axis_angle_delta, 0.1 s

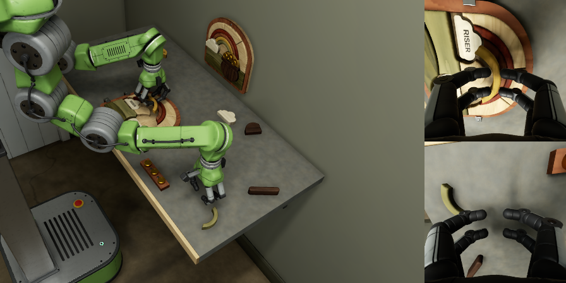R 383 -496 38, 0 2 -100, 7 100 1, 24, tips 18 -20 131, 18 20 131, -18 20 131, -18 -20 131. L 457 -55 49, 0 0 -100, 100 3 0, 12, tips 18 14 130, 18 -14 131, -18 -14 131, -18 14 131. Base. Camera -87 -1004 984, 47 51 -72, 80 -59 10

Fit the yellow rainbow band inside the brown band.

right position: -1.9 -5.1 0.0; rotation: -0.05 -0.03 1.00 11.0; gripper: 2.4; thumb: 0.0 0.0 0.0; index: 0.0 0.0 0.0; middle: 0.0 0.0 0.0; ring: 0.0 0.0 0.0
left position: -0.1 -0.8 -0.6; rotation: -0.37 0.19 -0.91 1.1; gripper: 0.0; thumb: 0.0 -0.6 -0.4; index: 0.0 1.2 -0.7; middle: 0.0 1.2 -0.7; ring: 0.0 -1.1 -0.7
base: 0.0 0.0 0.0
